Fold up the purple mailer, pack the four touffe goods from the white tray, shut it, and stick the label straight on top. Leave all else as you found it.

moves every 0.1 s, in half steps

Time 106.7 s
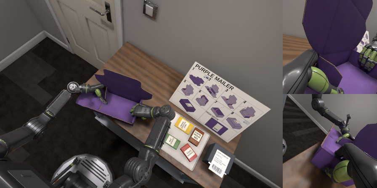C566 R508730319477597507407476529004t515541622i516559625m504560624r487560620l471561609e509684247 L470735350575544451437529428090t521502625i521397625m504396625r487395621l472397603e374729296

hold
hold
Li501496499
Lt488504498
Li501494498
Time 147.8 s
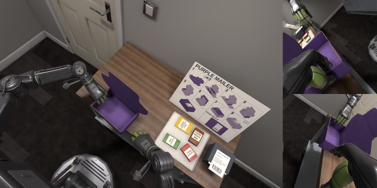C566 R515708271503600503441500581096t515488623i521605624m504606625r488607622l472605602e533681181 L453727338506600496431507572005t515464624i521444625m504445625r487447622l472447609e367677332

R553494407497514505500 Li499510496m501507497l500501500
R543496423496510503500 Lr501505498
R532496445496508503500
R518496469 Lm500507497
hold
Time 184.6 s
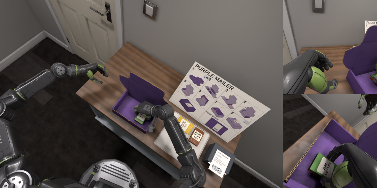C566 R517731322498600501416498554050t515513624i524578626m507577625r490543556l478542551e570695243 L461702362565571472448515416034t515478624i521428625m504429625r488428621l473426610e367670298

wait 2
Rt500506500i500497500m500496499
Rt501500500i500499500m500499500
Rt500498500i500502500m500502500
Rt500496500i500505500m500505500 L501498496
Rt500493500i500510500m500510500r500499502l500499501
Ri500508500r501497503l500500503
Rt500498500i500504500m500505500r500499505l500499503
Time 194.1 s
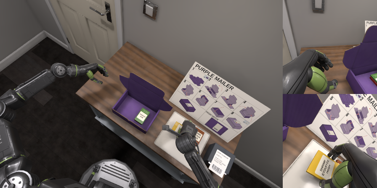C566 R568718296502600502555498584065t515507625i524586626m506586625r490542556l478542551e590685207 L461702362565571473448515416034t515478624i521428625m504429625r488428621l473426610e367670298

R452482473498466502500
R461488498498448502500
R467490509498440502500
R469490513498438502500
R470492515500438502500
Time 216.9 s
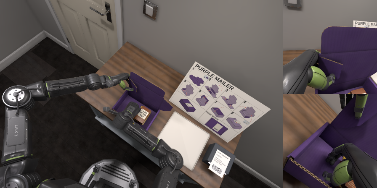C566 R500735327502600505546495589025t515527624i524567625m506567625r490540566l478539560e548701257 L503703350566571475452514414009t515462622i521437624m504438624r487437621l473436610e392657309

Li500506499
Lm500502500
L498498500i500505499m500502500l500501500
Lt500494498l499502500
Rt506497501 Lt500491497i500507498m500503499r500501500
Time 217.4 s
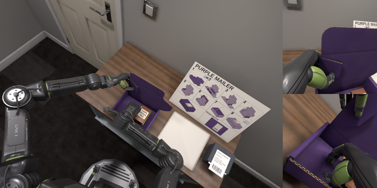C566 R500735327502600505546495589025t516527624i524567625m506567625r490540566l478539560e548701257 L503703350566571475452514414004t515459621i521440624m504440624r487437621l473439610e392657309

Lt501487495i499508497m500504499
Lt501487495i499509497
Lt501487495m501504499r500501500l500501500
Lt500494498i500504499m500502499
Lt500501500i501500500m500499500r500499500l500499500
Lt500503500i501497500m500497500r500496500l500496500
Rt505496501 Lt500505500i500495500m500495500r500494500l500494500
Lt500516501i500487500m500488500r500489500l498484500
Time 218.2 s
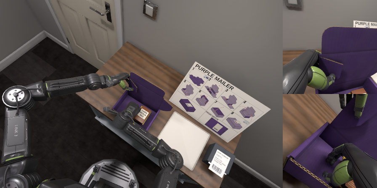C566 R500735327502600505546495589024t515527624i524567625m506567625r490540566l478539560e548701257 L503703350566571475452514414012t515463622i521436624m504437624r487434621l472435610e391657309

Lt500520502i500486501m500489501r500491501l499486500
Lt500521502i500491501m500491501l501490499
Lt501516501i500498501
Lt501511500r500499500
Lt501505500
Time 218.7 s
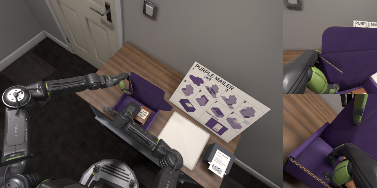C566 R500735327502600505546495589025t515527624i524567625m506567625r490540566l478539560e548701257 L503703350566571475452514414048t515489624i521426626m504426625r487426622l473423609e391657309

Lt501501500
Lt501498501
R497512496 L494498503t501496501
R497508496 L483498507t501494501
R497500496 L468496513t501493500
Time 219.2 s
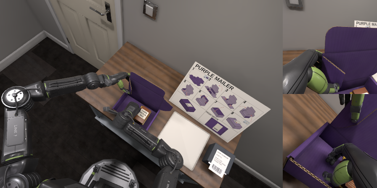C566 R500735327502600504546495589025t516527624i524567625m506567625r490540566l478539560e548701257 L500703351566571475452514414045t515486625i521426626m504426625r487425622l473423609e390658309

R497492496 L456492519t501493500
R497474496 L444490528t500494500e464526489
R499454494t498500500 L433490536i500503500m500502500r500502500l500503500e466524489
R502430488t496503499e506470513 L433494524505500509500t499494500i500506500m500505500r500505500l500506500e468506487
R507410481t495500499i500502500m500503500e517442520 L441502499511502523500t499494500e470480486
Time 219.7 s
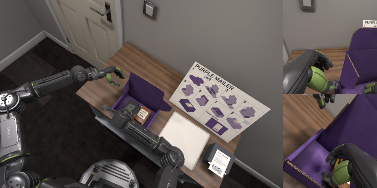C566 R499723326503600505546495589026t517525625i524567625m506567625r490540566l478539560e549697259 L483702359562575477451514414033t515478625i521430626m504429625r487428622l473427609e380663306

R524412472498488500500t497498499i500504500m500505500e545436504 L457508466517504536500t499494500i500505500m500505500r500505500l500505500
R549438461496472501500i500504500e571458473 L464520436523506547500t500498499i500502499m500501500r500504500
R572460451494456503500 L469522424526506553500t501490498i500506499m500503500
R587476445494444503500 L471524423526506555500t500498499i500502500m501500500
R591484442494440503500 L479524426526506551500t501491498i500504499m500502499
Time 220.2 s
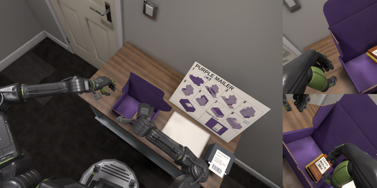C566 R516710313501600502511498599034t515523624i524571625m506571625r490540566l478539560e570687247 L471709343522597495441509420020t516470623i521436625m504433625r487433622l473430609e375647301

R589486445494442503500 L492524430523506543500t499503501i500498500m500501500
R578490456495468507500 L523518436515504530500
R564492470496504513500 L560510443506502515500i500497501
R554496482496532517500 L584508449
R549498487497550521500 L588510455t500501500
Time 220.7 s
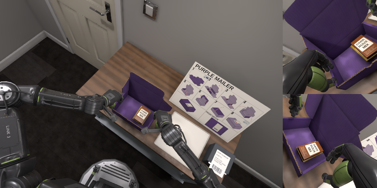C566 R535708304489599500507501600034t515523624i524571625m506571625r490540566l478539560e585685225 L483713328503600504438505422023t515472624i521434625m504434625r487433622l473430609e389644306

R545500489497558523500e512498470 L581528472e590510523
R543500488497560521500 L570548494
R541500488497558521500 L547566505
R541500490497558521500 L524576509
R539498490497558521500 L507568507e521542507
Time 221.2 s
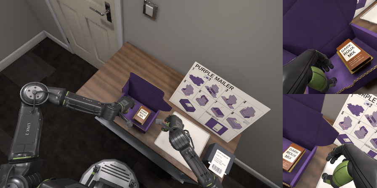C566 R546708302470595509558511581034t515523624i524571625m506571625r490540566l478539560e588685217 L498730327503600504438505422024t515472624i521434625m504434625r487433622l473430609e408652311

R541498488497560521500 L500552502
R540498486497560521500 L498536500
R540500486497558521500 L498526498
R538500494501548520500 L498518498
R535498503506536515500e504496485 L498514498
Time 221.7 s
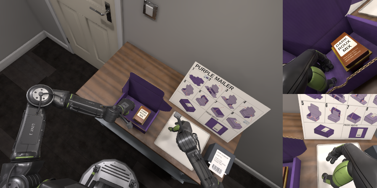C566 R557708300459587526586527543034t515523624i524571625m506571625r490540566l478539560e589686213 L498737327504600504438506422024t514473624i521434625m504434625r487433622l473430609e410658312

R530494524517510508500 L496516501
R525490549532480497500
R521490562541464490500 Lt502500501
R519488564545458487500
R517488564545458487500 Lt502500501
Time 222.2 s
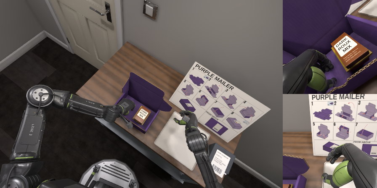C566 R565705315455578544574506567034t515523624i524571625m506571625r490540566l478539560e590687206 L498737327504600503438505422024t514473624i521434625m504434625r487433622l473430609e410658312

R512488565543460488500
R490490558533470491500 Lt503500500
R465494550519482495500
R453498537508492497500
R457496526504498497500 Lt503499501
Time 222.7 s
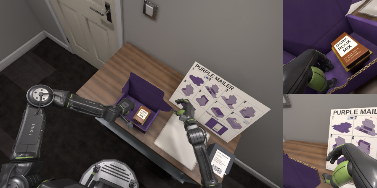C566 R560703327450571550560487579034t515523624i524571625m506572625r490540566l478539560e587692211 L498737327504600503438505422025t514474624i521434625m504434625r487433622l473430609e410658312

R472496514 Lt503499501
hold
R496498501
Lt503499500
Rt500499500
Rt500499501 Lt503498500
hold
R496500501
hold
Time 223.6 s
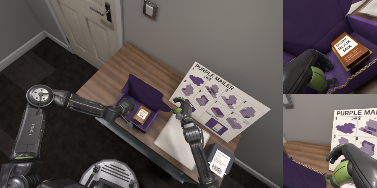C566 R557703329450571550560486579034t515522625i524571625m506572625r490540566l478539560e585694214 L498737327504600503438505422024t515473624i521434625m504434625r487433622l473430609e410658312

hold
R492498489t500498499i500502500m500501500
R487498478500502500500t500492499i500506500m500506500
R479500467500504500500t500491499e508496475
R470502460t500491500 Lt504497500
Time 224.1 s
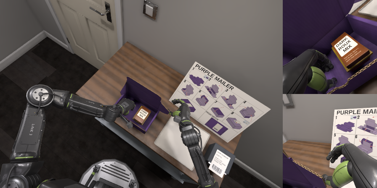C566 R554703325451571551561486578043t515518624i524576625m506576625r490540566l478539560e586694211 L498737327504600503438505422025t515473624i521434625m504434625r487433622l473430609e410658312

R460504463
R454504472t501495500
R450496489500500500500t501495500
R450490503
R457488512
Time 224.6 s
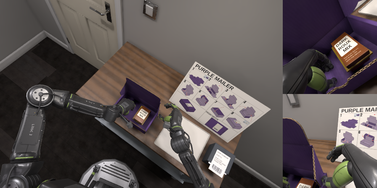C566 R542704320451571551561486578047t514516624i524577625m506577625r490540566l478539560e585697211 L498737327503600503438505422024t515473624i521434625m504434625r487433622l473430609e410658312

R468488517t502502501i500496500m500495500
R478488517t502504501
R485488518t502505500i500496500m500495500
R482490517t501505500i500496500m500495500 Lt504497501
R480490515t502505500i500496500m500495500
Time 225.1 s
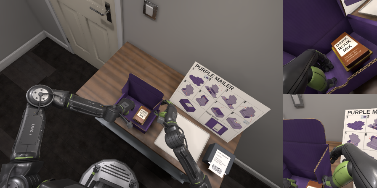C566 R536701324451571551561486578039t513518624i524573625m506572625r490540566l478539560e582698219 L498737327503600503438505422024t515473624i521434625m504434625r487433622l473430609e410658312

R482494515i500501500m500499500
R484496514t502505500m500501500
R484496514t502505500
R488498516t502500500i500500501m500499500 Lt504497499
R492500515t503506499i500496500m500495499r500500499l501500499
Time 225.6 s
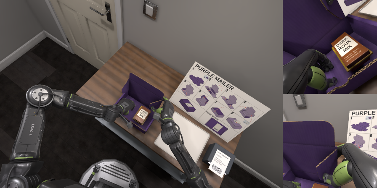C566 R532700328451571551561486578034t513523624i524574625m506571626r490540566l478539560e579699224 L498736327503600503438505422024t515472625i521434625m504434625r487433622l473430609e410658312

R494500513r500500498l501500498
R493500509t503507499i500495499m500495499
R495500509t502505499r500501498l500501498
R497500508t502505499i500497499m500497499
R497498508t502506499i500497499m500497499r500501498 Lt503498500
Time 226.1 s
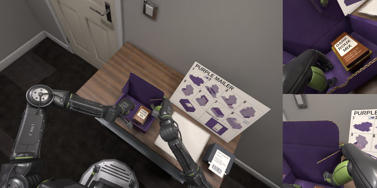C566 R531700331451571551561486578023t514528623i524568625m506565624r490541564l479540557e578700227 L498737327503600503438505422024t515472624i521434625m504434625r487433622l473430609e410658312

R499498506t502506499l500500499
R499498506t502507499i500498500m500497500
Rt501507498i499498500m500497499r500500499l500500499
Rt501508498i499497500m500496499r500500499l500500499
R500498500t501509498i499496500m500496499r500500498l500500498
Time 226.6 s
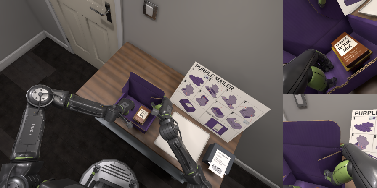C566 R531700332451571551561486578015t514533622i523564624m506562624r490541562l478540556e577700227 L498737327504600503438505422024t515473624i521434625m504434625r487433622l473430609e410658312

Rt501509498i500496499m500495499
Rt501509498i500496499m500494498r500501498l500501498
Rt501509498i500495499m499493498
Rt500509497i500495499m499493497r500501498
Rt500509497i500495499m499492497
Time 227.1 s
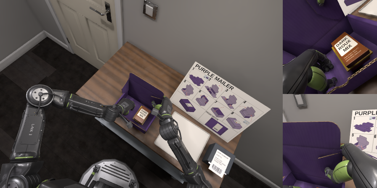C566 R531700332451571551561486578005t515539622i523559624m506558623r490542559l478541554e577700228 L498737327504600503438505422024t515473624i521434625m504434625r487433622l473430609e410658312

Rt500511496i499495499m500492497l501500499
R502498498t500512496i499495499m500491497
Rt501514495i499494499m500491497r499500499l500500499
Rt501516494i499493498m499489496
Rt501517493i499492497m499488494r499501498l500501499
Rt501518493i499491497m499487494 Lt502498500
Rt500510497i500496499m500494497r500500499
Rt501500500i500501500m501500500r500499501l500499501
Rt500498500i500503500m501503500
Rt500496500i500505500m500504500
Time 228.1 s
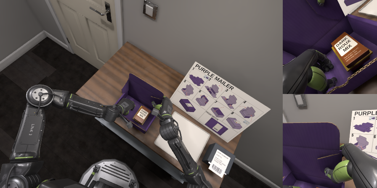C566 R531700332451571551561486578007t515538623i523559624m506559624r490542558l478541553e578700227 L498737327504600503438505422024t515473624i521434625m504434625r487433622l473430609e410658312

Rt500488500i500511500m500512500r500500502l500500502
R500500500t500482501i500515501m500517500r501498503l500500503
Rt501481501i500511501m500513501r501497504
Rt501484501i500505501m500506501r500498504l501498503
Rt501490500r500500502l501498503
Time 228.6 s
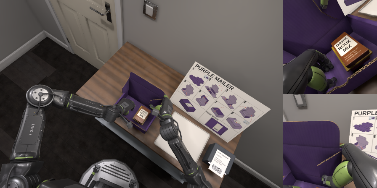C566 R531700332451571551561486578044t515516624i523574625m506575625r490539562l478540556e578700227 L498737327504600503438505422024t515473624i521434625m504434625r487433622l473430609e410658312

Rm500499500r500500502l500500502
Rt501499500r500500502l500500502 Lt502499500
Rt501501500r500500502
R503498495t501503500l501500501
R512496488t501505500r500501501l501500501
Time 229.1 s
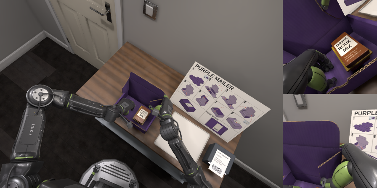C566 R532700331451571551561486578048t515511624i523574626m506575625r490539565l478539559e578700227 L498737327504600503438505422024t515473624i521434625m504434625r487433622l473430609e410658312

R525496478t501506500r500501501e520488471 L498512498
R538494468t501507501e528482457 L498508498
R553494460t501506501e534478442 L498502498
R568492452t500504500 L497492496
R568506456499488504500t499488500i501513500m500513500 L497476496
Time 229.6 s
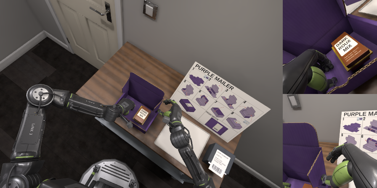C566 R542699324451571551561486578040t516519625i523574626m506575625r490540566l479539560e586694213 L498737327503600503438505422024t516472624i521434625m504434625r487433622l473430609e410658312

R554534466496470513500 L497454496t500500501
R541552478495460519500e512484458 L495438497t499501500e493458495
R529558488495458519500e496514488 L495426497t498501500e491448493
R517558493495458519500e484534514 L495418497500502500500t499504499i500497500m500497500r500497500l500498500e486450490
R496560501495460519500 L501408494504502497500t499508500i500492500m500492500r500492500l500493500e486448488
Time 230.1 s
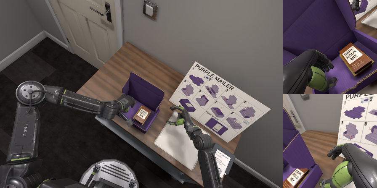C566 R555713316427563527533497594066t515506625i524587626m506587625r490540566l479539560e587694205 L498719326503600504438505422025t515473624i521433625m504433625r487433622l473430609e407647310

R477560509498464516500 L511396490509498495500e496446486
R454548519499476510500 L520390487513496492500e506448485
R439530525 L528390486514496488500e512450484
R445514522500498498500 L530392485516494487500t500501500e516454484
R462504514 L532392485518494487500e521452481
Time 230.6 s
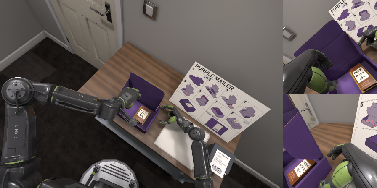C566 R544724322419557513516500599066t515506625i524587626m506587625r490540566l479539560e581703215 L504690324512598517441520422039t515480624i521426625m504426625r487425622l473424609e408632306

R481500507 L537394489520494485500e525454480
L543398490522494485500e531460479
L558414496524496482500e546470483
R498498498 L573426501527498480500e558482485
L567444502526500482500e557490490
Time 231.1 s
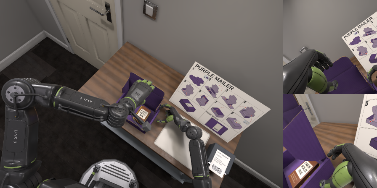C566 R542724323419557513516500599066t515506625i524587626m506587625r490540566l479539560e580703216 L520664323526589538450546426040t515480624i521426625m504426625r487425622l473424609e419622301

L551462501520500487500
L527476502513500492500
hold
R496498499
hold
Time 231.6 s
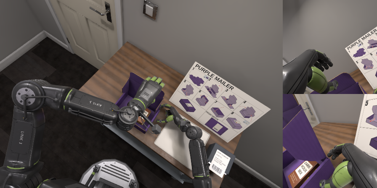C566 R542724323419557513516500599066t515506625i524587626m506587625r490540566l479539560e580703216 L528659324531583546453556431040t515480624i521426625m504426625r487425622l473424609e425622299

L498498498
hold
L500500502498500500500t500495500i500505500m500505500r500505500l499505500
R494498499 L506508515494500503500
R490498499 L512518527493500505500t500499500i500501500m500499500
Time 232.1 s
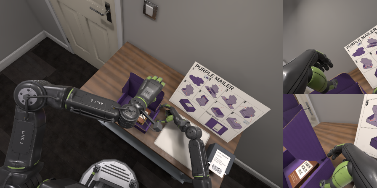C566 R542724323419557513516500599066t515506625i524587626m506587625r490540566l479539560e580703216 L529660325530584545453554430033t515477624i521429625m504429625r487429622l472427609e426623300

R486498500 L517526536489498508500t501493499i500503500m500501500
R486496500500498500500 L517534534489498508500t500498500i500502500
R488496498 L509538519t501492498i500505499m500504499e517520506
L501538504t500502500i499500500m500502500e509516505
L496528499i500499500
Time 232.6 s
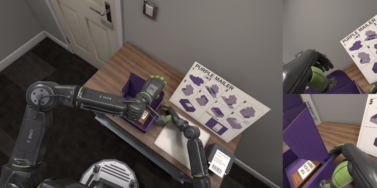C566 R539724323419557512515500599066t515506625i524587626m506587625r490540566l479539560e580704217 L533671332526588539451547427025t516472623i521432625m504431625r487430622l472428609e431628301

R496498499 L495518497
hold
L498500498
Lt500498500i500503500m500503500r500504500l500504500
Lt500496500i500505500m500505500r500505500l500506500
Lr500505500
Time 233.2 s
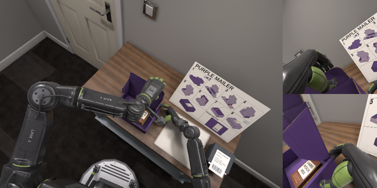C566 R539724323419557512515500599066t515506625i524587626m506587625r490540566l479539560e580704217 L533673332526588539451547427025t515474624i521433625m504433625r487433622l472431609e431629302

Lt500497500i500505500m500505500r500505500l500505500
Lt500497500i500505500m500505500r500505500l500505500
Lt500497500i500505500m500505500r500505500
Lt500497500i500505500m500505500r500505500l500504500
Lt500497500i500505500m500505500r500505500l500505500
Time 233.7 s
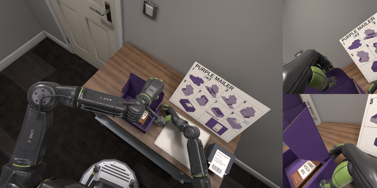C566 R539724323419557512515500599066t515506625i524587626m506587625r490540566l479539560e580704217 L533673332526588539451547427013t515469624i521441625m504441625r487440622l472438609e431629302

Lt500497500i500505500m500505500r500505500
Lt499496500i500505500m500505500r500505500l500505500
Lt499496500i500505500m500505500r500506500l500505500
Lt500496500i500505500m500504500
Lt500499500i500502500m500501500r500501499l501505500
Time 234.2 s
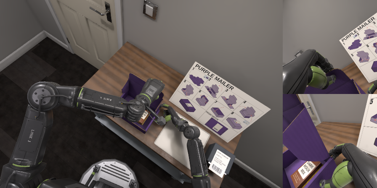C566 R539724323419557512515500599066t515506625i524587626m506587625r490540566l479539560e580704217 L533673332526588539451547427003t515465624i521447626m504448626r487447622l472446609e431629302

Lt501491497i499505498m500501499r501503499l501505500
Lt502483493i499510495m500503497
Lt503477491i499510495m500504497r501503499l500501500
Li499508495
Lt503476491i499509496m500504499r500502499
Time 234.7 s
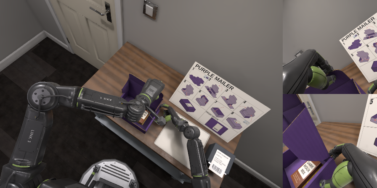C566 R539724323419557512515500599066t515506625i524587626m506587625r490540566l479539560e580704217 L533672332526588539451547427000t515465624i521450625m504450624r488449621l472449609e431629302

hold
Ri499500500 Lt502479492m501506498l500501500
R498496498
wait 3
R496498499 L496498499
hold
hold
L490502489505498493500
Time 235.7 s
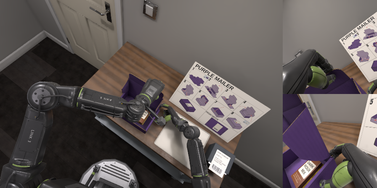C566 R539724323419557512515500599066t515506625i523587626m506587625r490540566l479539560e580704217 L532673332525588540450547427000t515463624i521450625m504450625r487448622l472449610e431629302

Ri501500500 L483504478514498488500
L473510466524500484500
L467516456529500480500e493512507
L467518452531498477500
L467522452531498477500
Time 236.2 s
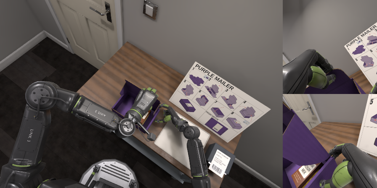C566 R539724322419557512515500599067t515506625i524588626m506587625r490540566l479539560e580704217 L526674323537572559460569440000t515463624i521450625m504449625r487448622l472449610e429631303

Ri500499500 L467526454535500475500
L470528458539500474500
L472532462540500472500e539582515
L475536465544500469500t501480493r501504498l500502499e531604520
L480540471544500469500e532608511
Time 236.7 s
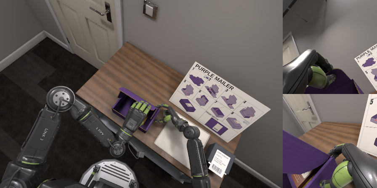C566 R539724323419557512515500599067t515506625i524588626m506587625r490540566l479539560e579704217 L519679312551535579480594472000t515463624i521449626m504449625r487448622l472448610e436647307

L485542480542502470500e519614507
Ri499499500e500498500 L493546493533502477500m500507496e508602503
L501546506522500485500e504584497
L513538520e494562499
L521526533e486548500
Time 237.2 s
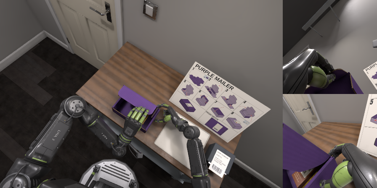C566 R539724323419557512515500599067t515506625i523588625m506587625r490540566l479539560e580704217 L519688311554504584498600497000t515462624i521449625m504449624r488449621l472450609e439670307

L524518539500502498500e486538500
Ri500498500 L526514541e490536497
L521510535i499509496r500501500e492530497
L516510526e492518499
Ri501497500 L508510513498500502500e498512498
